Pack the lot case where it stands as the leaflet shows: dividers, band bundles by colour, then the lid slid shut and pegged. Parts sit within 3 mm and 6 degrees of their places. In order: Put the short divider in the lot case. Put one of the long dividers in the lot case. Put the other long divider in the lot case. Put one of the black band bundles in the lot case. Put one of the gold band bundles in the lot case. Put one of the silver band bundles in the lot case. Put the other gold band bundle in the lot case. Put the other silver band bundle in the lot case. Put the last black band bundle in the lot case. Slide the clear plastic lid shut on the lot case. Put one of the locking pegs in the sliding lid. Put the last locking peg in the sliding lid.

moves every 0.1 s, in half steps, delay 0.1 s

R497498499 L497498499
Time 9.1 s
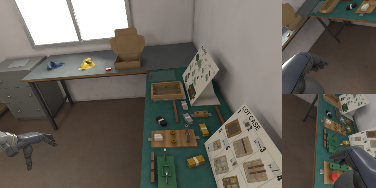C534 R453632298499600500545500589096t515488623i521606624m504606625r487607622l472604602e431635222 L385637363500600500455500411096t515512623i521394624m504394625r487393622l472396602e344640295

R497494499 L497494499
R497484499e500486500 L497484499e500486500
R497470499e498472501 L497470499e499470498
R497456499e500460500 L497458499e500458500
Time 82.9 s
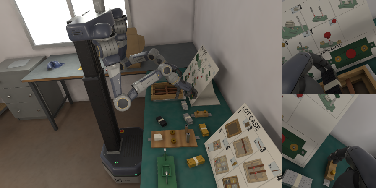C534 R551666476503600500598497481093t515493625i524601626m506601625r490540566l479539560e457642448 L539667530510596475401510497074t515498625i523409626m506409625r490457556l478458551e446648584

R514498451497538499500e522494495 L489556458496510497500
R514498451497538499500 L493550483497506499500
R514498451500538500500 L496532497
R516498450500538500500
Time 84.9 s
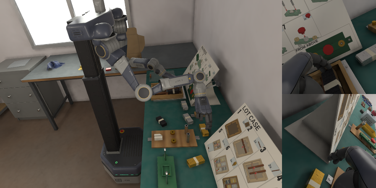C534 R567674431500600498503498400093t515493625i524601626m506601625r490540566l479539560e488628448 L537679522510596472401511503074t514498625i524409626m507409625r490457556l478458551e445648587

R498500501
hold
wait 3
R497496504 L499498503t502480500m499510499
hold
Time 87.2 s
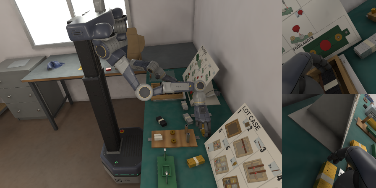C534 R567687431500600498503498400093t515493625i524601626m506601625r490540566l479539560e488630450 L537683521510599487401511503074t515498625i523409626m506409625r490457556l478458551e447648582

hold
Rt500503500i500497500m500495500 Lt500486500i500507500m500508499
Rt500504500i500496500m500494500 Lt500495500i500502500m500503500
Ri500496500m500494501 Lt500501500i500499500m500499500
Rt500503499i500497499m500494500 L497498504t500502500i500498500m500498500
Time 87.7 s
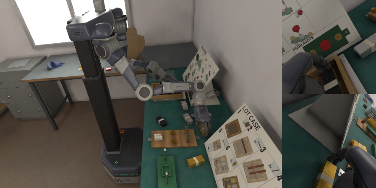C534 R567687431500600498503498400085t515496625i524597626m506596625r490540566l479539560e488630450 L537683521510599487401511503075t515498624i523408626m506408625r490457556l478458551e447648582

Rt500504500i500497500m500495500 Lt500502500i500497500m500498500
Rt500505500i500496500m501500500 Lt500503500i500498500m500497500r500502503l501502502
Rt500506500i500495500m500501500 Lr500501503l500501503
L498500501i500499500r500502506l501502505
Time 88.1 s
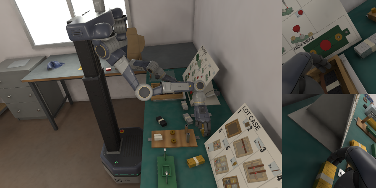C534 R567687431500600498503498400077t515501624i524593626m506594625r490540566l479539560e488630450 L537683522510599487401511503081t515501624i524405626m506405625r490458558l478459552e447648582

Ri500499501m500497500 Lm500499500r500500504l500501504
Rt501512501i500495501m500493500r500500498l500500498 Lr500500502
Rt501520500i499490500m500489499r500500497 Lr500500502l500500502
Rt501520500i499489500r500500497l501500497 Lr500500502
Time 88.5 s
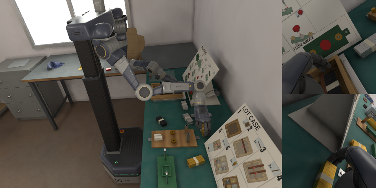C534 R567687431500600498503498400075t515503624i524592626m506593625r490540565l479539559e488630450 L537683522510599487401511503083t515502624i524404626m506404625r490459562l478460557e447648582

Rt501521499i499488500m500489499r500500497 Lr500500502l501500502
Rr500500497l501501497 Lr500500502
Rr500500497
Rr500500497l500500498 Lr500501501l500501501
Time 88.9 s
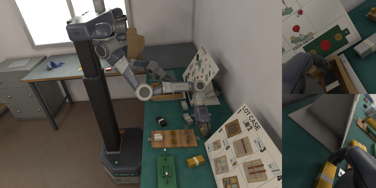C534 R567687431500600498503498400074t515503624i523592625m506592625r490540560l479540555e488630450 L537683521510599487401511503083t515502624i524404626m506404625r490459565l479460559e447648582

Rr500501497l500500498 Lr500501501
R498494501 L499496503
R498474501 L499474503
R497446504499498498500r499501498l500501498 L498448505
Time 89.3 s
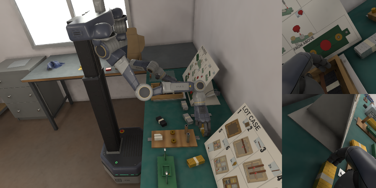C534 R567686431500600498503498400074t515503624i523592625m506592625r491541558l479540553e487630449 L537681522510599487401511503083t515502624i524404626m506404625r490460566l478461560e447648581

R496420509499486498500 L499426519501504502500
R491408521499472498500 L500416538504510503500
R485422544498466496500r500502499l500501499 L504428566505510502500
R481446570498464496500e473516496 L506448587505510502500
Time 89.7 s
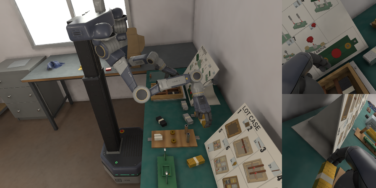C534 R566669436502600498520497402074t515503624i523592625m506592625r490542556l478541551e483631447 L537665530509599489401510509083t515502624i524404626m506404625r490460566l478461560e447648579

R476472590498466496500e473518505 L510464599505510502500
R475488600498468496500 L511472603505510502500
R474496603498468496500 L509476604505508502500
R474496603500468496500 L508476603504508503500
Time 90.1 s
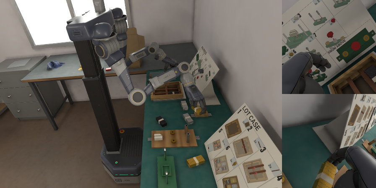C534 R560666457506600497544495410074t515503624i523592625m506592625r490543556l478541551e476636450 L540658552507599492402508516083t515502624i524404626m506404625r490460566l478461560e446648581

R474496603501470497500e485514519 L510474602505510502500e518500454
R474498603501470497500e491510516 L510474602505510502500e535496435
R473498601501468497500e492510515 L509476600505508502500e557492428
R473498601501468497500e496508518 L510476602505508502500e579486432
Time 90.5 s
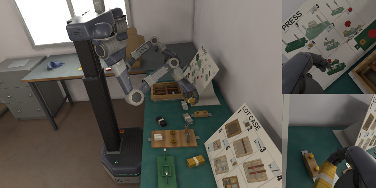C534 R555666479509600499564494423074t515503624i523592625m506592625r490543556l478541551e473639454 L542653574505600495403506523083t515502624i524404626m506404625r490460566l478461560e453647570

R473498601501468497500e501506518 L508476598505510502500e593478449
R472498604501468497500e505502518 L507478592506508499500e594474472
R474498603503470496500e511500517 L506482574504506500500e577478490
R473496601503470496500e517498518 L504486553504504500500e557484501
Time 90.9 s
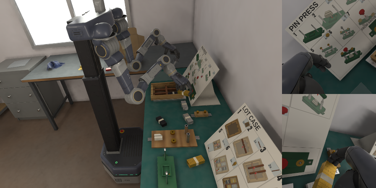C534 R549666501511599502580493440074t515503624i523592625m506592625r490543556l478541551e474640458 L544649594505600497404505529083t515502624i524404626m506404625r490460566l478461560e472642563

R473496601503468496500e519498519 L501492527e530492504
R473496601503468496500e525494521
R472496599503468496500e529490523 L497498499
R474500598503468496500e530490527 L497498499500500500500
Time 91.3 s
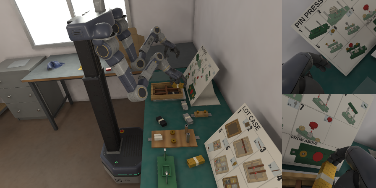C534 R543666524512599506592491461074t515503624i523592625m506592625r490543556l478541551e479639463 L544648597505600499405505529083t515502624i524404626m506404625r490460566l478461560e476641563

R475508596503468496500e525492525
R478518589503466496500
R482536567504466498500
R486552542504470498500
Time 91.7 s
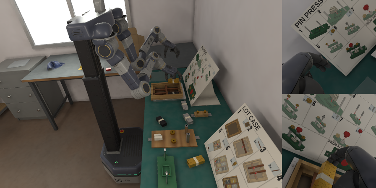C534 R539671543512599510598489485074t515503624i523592625m506592625r490543556l478541551e482638467 L544648597504600498405505530083t515502624i524404626m506404625r490460566l478461560e476641563

R492550518504480498500
R496538505502488499500
R497520499
hold
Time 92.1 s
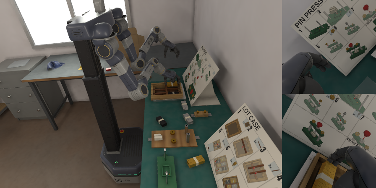C534 R538680546511599513599489496074t515503624i523592625m506592625r490543556l478541551e479640466 L544648597504600499405505529083t515502624i524404626m506404625r490460566l478461560e476641563

hold
R499496498502500499500
hold
hold
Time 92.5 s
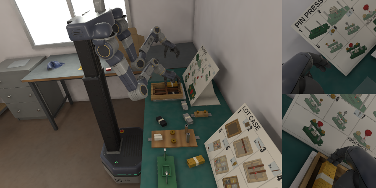C534 R538680546512598513599489496074t515503624i523592625m506592625r490543556l478541551e478640466 L544648597504600498405505529083t515502624i524404626m506404625r490460566l478461560e476641563

hold
hold
L496500497
R498498496
hold
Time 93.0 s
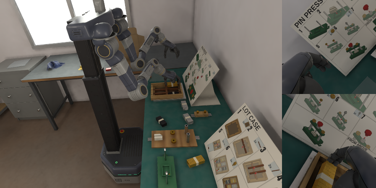C534 R538680546512598513599489496074t515503624i523592625m506592625r490543556l478541551e478640466 L544648597504600499405505529083t515502624i524404626m506404625r490460566l478461560e475641563

hold
hold
R498504501499500498500e509496500
R498510501
R499506498499500498500
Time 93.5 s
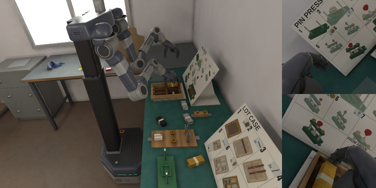C534 R538681546512598513599488496074t515503624i523592625m506592625r490543556l478541551e479640465 L544648597504600498405505529083t515502624i524404626m506404625r490460566l478461560e475641563

R497500495499500498500
R496500497493500499500
R496504502487500500500
R498506508482502501500
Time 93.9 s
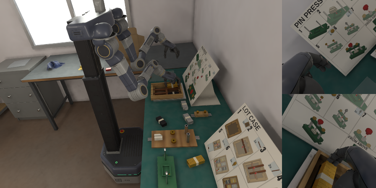C534 R538682545513599509599488496074t515503624i523592625m506592625r490543556l478541551e480639467 L544648597504600499405505529083t515502624i524404626m506404625r490460566l478461560e475641563

R496506509482502501500
R497502506489502501500
hold
hold
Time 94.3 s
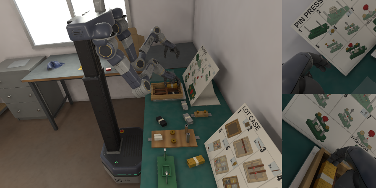C534 R538684547512599499599488496074t515503624i523592625m506592625r490543556l478541551e484637471 L544648597504600498405505529083t515502624i524404626m506404625r490460566l478461560e475641563

Ri500489500m499489499
R499500498t500516500i500492501m499492500
Rt500505500i500497500m500497500
R497498499502500499500t500499500i500501500m500501500
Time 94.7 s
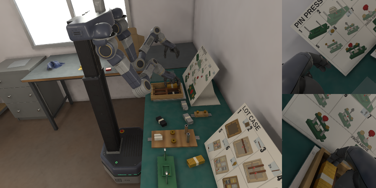C534 R538684546512599499599488496074t515503624i524592625m506592625r490543556l478541551e484637471 L544648597504600498405505529083t515502624i524404626m506404625r490460566l478461560e475641563

Rt500498500i500502500m500502500
R497492499499500498500t500497500i500503500m500503500
R496472497497498499500t500495500i500504500m500504500r500499501l500499501
R498452496498494501500t500497500i500502500r500499502
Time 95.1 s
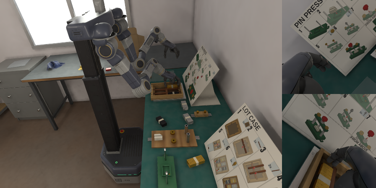C534 R537681546512599499599488497082t515499624i524595625m506595625r490543556l478541551e484637471 L544648597504600498405505529083t515502624i524404626m506404625r490460566l478461560e475641563

R501446493500484500500r500498506l500499504e510490476 L499498498
R502448487501470502500r500499504
R502456478499462503500r500497504l501499506
R504464470499460503500r500498504
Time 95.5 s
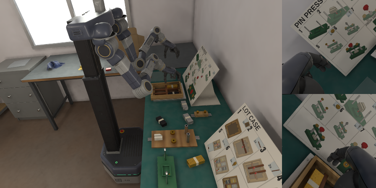C534 R538670544511599501598489516084t515497624i524596625m506597625r490540561l478540556e485636464 L544648597504600498405505529083t515502624i524404626m506404625r490460566l478461560e475641563

R505472463499462503500l501499504
R507478455499462503500l500500502e492486434
R508488448499462503500r500501501l500500501e490478428
R511494441499462503500r500501501
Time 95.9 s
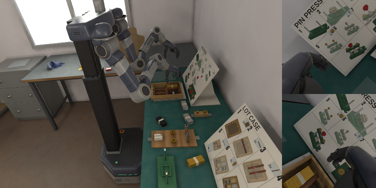C534 R540666535509600503589491544084t515497624i524596625m506597625r490539565l478539559e482633449 L544648597504600498405505529083t515502624i524404626m506404625r490460566l478461560e475641563

R512496439499462503500r500501501
R512498439499462503500
R512500439499460503500r500500501
R512500439497460504500
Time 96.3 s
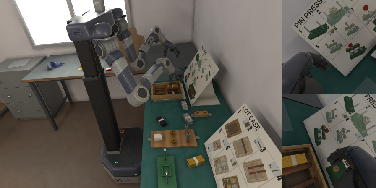C534 R543666521506600505573493568084t515497624i524596625m506597625r490540566l479539559e481624434 L544648597504600498405505529083t515502624i524404626m506404625r490460566l478461560e475641563

R512500439496462502500
R512500439498462501500
R512498439499462503500
R511498440497462504500
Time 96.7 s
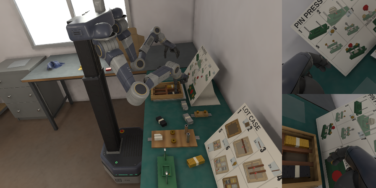C534 R547666508503600504551495586084t515497624i524596625m506597625r490540566l479539559e482613424 L544648597504600499405505529083t515502624i524404626m506404625r490460566l478461560e475641563

R511498440496462502500
R511500441498460501500
R510506447498460501500e514488501
R508512457498460501500e522490506
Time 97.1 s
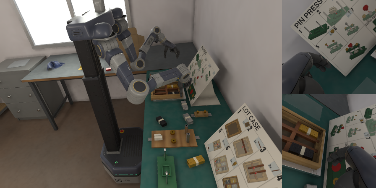C534 R550666495501600503524497597084t515497624i524596625m506597625r490540566l479539559e483609422 L544648597504600499405505529083t515502624i524404626m506404625r490460566l478461560e475641563

R507522467498462501500e526496515
R504530478498466501500
R501532488497476499500
R500528496497486499500
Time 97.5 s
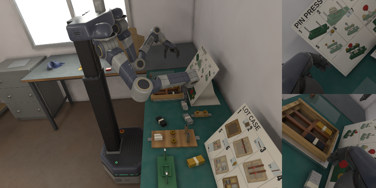C534 R551672489500600502500498600084t515497624i524596625m506597625r490540566l479539559e488610426 L544648597504600499405505529083t515502624i524404626m506404625r490460566l478461560e475641563

R499516498
hold
hold
hold
R498514501500500500500t500496500i500505500m500504500
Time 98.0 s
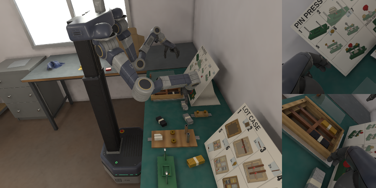C534 R551675489500600501497499600084t515497624i524596625m506597625r490540566l479539559e488610427 L544648597504600499405505529083t515502624i524404626m506404625r490460566l478461560e475641563

R498532501
R498544501i500503500
R498546501
R498540501e506510515
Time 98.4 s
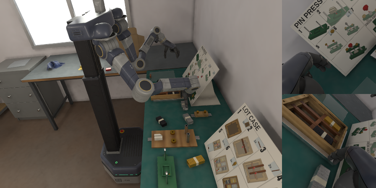C534 R551683489500600502497498600092t515493624i524601625m506600625r490540566l479539559e488614430 L544648597504600499405505529083t515502624i524404626m506404625r490460566l478461560e475641563

R498528501
R498512501
hold
hold
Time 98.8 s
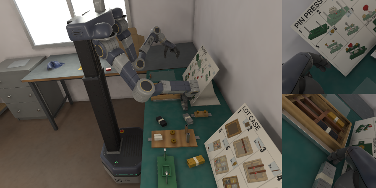C534 R551687489500600502497498600092t515493624i524601625m506600625r490540566l479539559e489615431 L544648597504600499405505529083t515502624i524404626m506404625r490460566l478461560e475641563

R498500501
Rt500505500i500496500m500496500
Rt500506500i500495500m500495500
Rt500505500i500496500m500495500
Rt500505500i500496500m500495500
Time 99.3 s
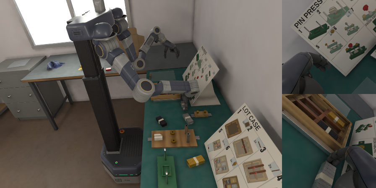C534 R551687489500600501497499600082t515499624i524596626m506596625r490540566l479539559e489615431 L544648597504600499405505529083t515502624i524404626m506404625r490460566l478461560e475641563

Rt500505500i500496500m500495500
Rt500505500i500496500m500495500
Rt501500500i500496500m501500500
Rt500505501i500499500m500498500
Rt501514501i500495501m500494500r500501498l500500498
Rt501522500i499492501m500490499r500500497l501500497
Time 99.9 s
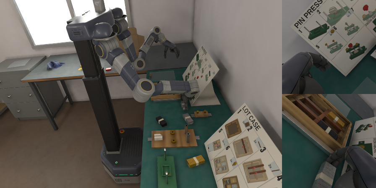C534 R551687489500600501497499600075t515502625i524592626m506592625r490540566l478539559e489615431 L544648597504600499405505529083t515502624i524404626m506404625r490460566l478461560e475641563

Rt501523499i499490500m500490499r500500497
Ri499490500r500500497l501501497
Rt501521499m500490499r500500497
Rr500500497l500500498
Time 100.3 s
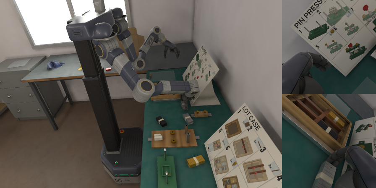C534 R551687489500600501497499600074t515503625i524592625m506592625r490540561l479540555e489615431 L544648597504600499405505529083t515502624i524404626m506404625r490460566l478461560e475641563

Rr500500497l500500498
hold
Rr500501497l500501498
hold
R497496504
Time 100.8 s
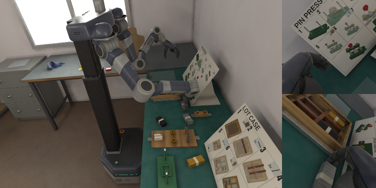C534 R551687489500600501497499600074t515503625i524592625m506592625r491541558l479540552e489615431 L544648597504600499405505529083t515502624i524404626m506404625r490460566l478461560e475641563

Rr499501499l500501499
hold
hold
R498470501r500502499
